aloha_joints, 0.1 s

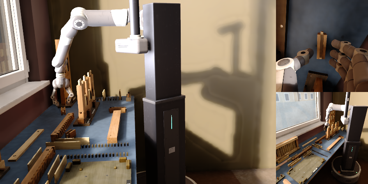R joints -68 83 -41 78 -98 -52 124, 519 410 83, 1 3 -100, 32 95 3, 45, tips 0 -35 176, 30 33 178, 0 33 178, -30 33 178. Torso joints 980. Base. Camera -1325 980 529, 82 -53 -21, -55 -83 -4
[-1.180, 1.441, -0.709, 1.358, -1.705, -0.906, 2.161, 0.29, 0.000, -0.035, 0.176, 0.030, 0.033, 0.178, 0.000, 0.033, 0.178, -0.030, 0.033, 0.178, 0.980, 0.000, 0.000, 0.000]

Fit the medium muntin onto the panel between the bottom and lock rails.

[-1.169, 1.477, -0.697, 1.329, -1.696, -0.887, 2.153, 0.28, 0.000, -0.031, 0.175, 0.030, 0.032, 0.178, 0.000, 0.031, 0.178, -0.030, 0.031, 0.178, 0.980, 0.000, 0.000, 0.000]
